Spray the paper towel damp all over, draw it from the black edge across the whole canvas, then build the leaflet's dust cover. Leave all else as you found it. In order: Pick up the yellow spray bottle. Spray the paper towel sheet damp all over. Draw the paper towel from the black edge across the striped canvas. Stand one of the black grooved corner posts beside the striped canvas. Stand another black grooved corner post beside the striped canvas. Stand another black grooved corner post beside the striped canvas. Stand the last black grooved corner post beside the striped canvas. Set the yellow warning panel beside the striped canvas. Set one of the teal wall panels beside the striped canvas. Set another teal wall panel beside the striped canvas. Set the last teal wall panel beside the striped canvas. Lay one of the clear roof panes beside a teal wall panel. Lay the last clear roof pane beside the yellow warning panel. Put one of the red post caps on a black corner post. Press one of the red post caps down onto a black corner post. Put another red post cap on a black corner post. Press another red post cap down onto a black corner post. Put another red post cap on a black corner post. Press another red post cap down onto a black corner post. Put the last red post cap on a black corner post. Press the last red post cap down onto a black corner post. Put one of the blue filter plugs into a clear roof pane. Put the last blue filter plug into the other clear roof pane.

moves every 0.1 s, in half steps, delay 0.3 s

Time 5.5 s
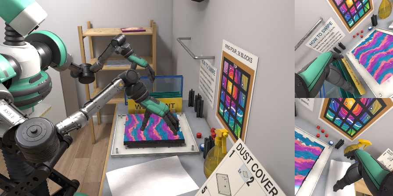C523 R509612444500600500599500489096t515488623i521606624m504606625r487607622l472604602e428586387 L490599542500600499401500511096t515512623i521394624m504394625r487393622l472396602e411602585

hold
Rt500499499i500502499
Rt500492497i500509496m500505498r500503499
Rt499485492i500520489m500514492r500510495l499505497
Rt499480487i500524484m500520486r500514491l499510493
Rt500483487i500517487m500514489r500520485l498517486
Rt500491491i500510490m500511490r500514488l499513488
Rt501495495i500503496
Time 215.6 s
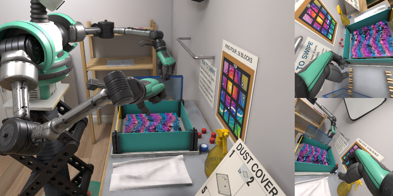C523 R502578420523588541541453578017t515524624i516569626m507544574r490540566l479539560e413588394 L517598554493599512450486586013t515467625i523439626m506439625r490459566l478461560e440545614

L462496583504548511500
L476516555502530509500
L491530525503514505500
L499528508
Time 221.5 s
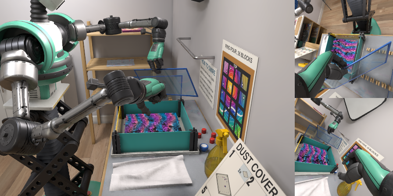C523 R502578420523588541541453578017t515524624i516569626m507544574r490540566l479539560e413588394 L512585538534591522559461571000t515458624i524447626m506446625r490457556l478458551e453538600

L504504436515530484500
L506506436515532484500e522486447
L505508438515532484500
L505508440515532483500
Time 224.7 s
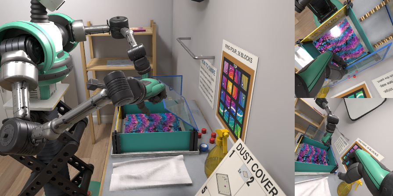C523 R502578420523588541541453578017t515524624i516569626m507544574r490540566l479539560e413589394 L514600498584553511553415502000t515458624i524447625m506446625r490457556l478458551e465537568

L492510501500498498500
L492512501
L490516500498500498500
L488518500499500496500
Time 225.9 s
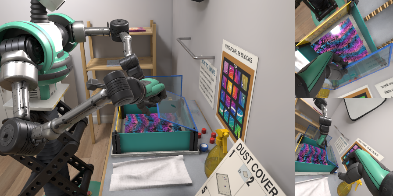C523 R502578420523588541541453578017t515524624i516569626m507544574r490540566l479539560e413589394 L508609497587548510548412505000t515457624i524447626m506446625r490457556l478458551e465541569

L492530501496500497500
L494532501498500498500
L494532501499500496500
L494532501t508457470i493527485m498525482
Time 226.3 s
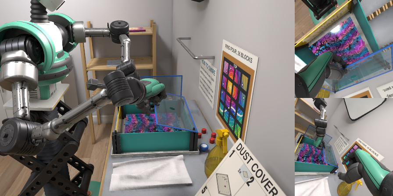C523 R502578420523588541541453578017t515524624i516569626m507544574r490540566l479539560e413589394 L506614497588546510545411506000t514457624i524447626m506445626r490457556l478458551e465543569

L496526499498502498500
L498518500
L498512502498500500500t508458472m498527481
hold
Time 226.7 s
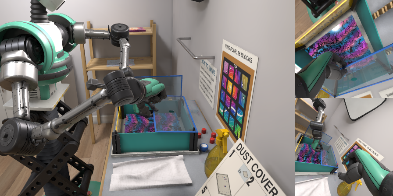C523 R502578420523588541541453578017t515524624i516569626m507544574r490540566l479539560e413589394 L505621497590543509543410507000t514456623i524446626m506445626r490457556l478458551e465547568

L500500500
hold
hold
L500500500502500500500t503477489i496515494m499515492
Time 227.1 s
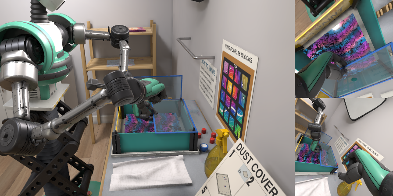C523 R502578420523588541541453578017t515524624i516569626m507544574r490540566l479539560e413589394 L505624497590542509542410508000t515456623i524446626m506445626r490457556l478458551e465548568

Lt499500500i500501500m500501500
Lt500501500i500499500m500499500
Lt500501499i500499499m501499499
Lt500501499i500499499m500498499
Lt500502499i500498499m500498499
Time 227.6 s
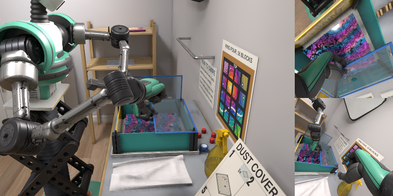C523 R502578420523588541541453578017t515524624i516569626m507544574r490540566l479539560e413589394 L505624497590542509542409508000t515458624i524444627m505444627r490457556l478458551e465548568

Lt500508500i499496499m500496499r500501504l500501503
Lt500507501
Li500499500m500499500r500502507l501502506
Li500501500m500502500l500501503
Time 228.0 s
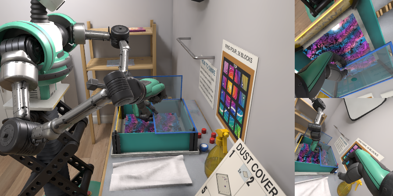C523 R502578420523588541541453578017t515524624i516569626m507544574r490540566l479539560e413589394 L505624497590542509542409508003t515459623i524442626m506441626r490457556l478458551e465548568

Lr500499503
Lr500500502l500500502
Lr500500502
hold
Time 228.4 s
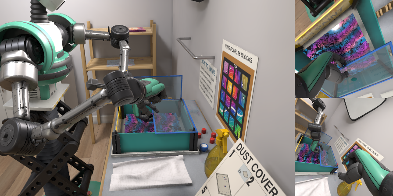C523 R502578420523588541541453578017t515524624i516569626m507544574r490540566l479539560e413589394 L505624497590542509542410508012t515466624i524439625m506439626r490459563l478460556e465548568

Lr500501501l501500502
L492500501t500502501i500498500m500498500r500501501
L478500500
L467498500
L464494499
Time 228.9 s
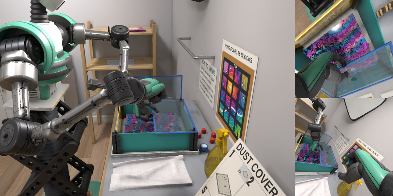C523 R502578420523588541541453578017t515524624i516569626m507544574r490540566l479539560e413589394 L505624497590542509542410508011t515466624i524440625m506440625r490460565l479460559e465548568

L470486498
L482474499
L492466499
L494466499
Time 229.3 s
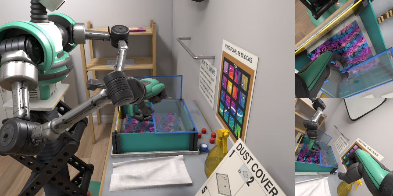C523 R502578420523588541541453578017t515524624i516569626m507544574r490540566l479539560e413589394 L498623497590542509542410508015t514468625i524438625m506438625r490460566l479460559e465548568

L495464513495494503500e498474522
L501462537488484510500
L506464564481472517500
L511468583476464522500
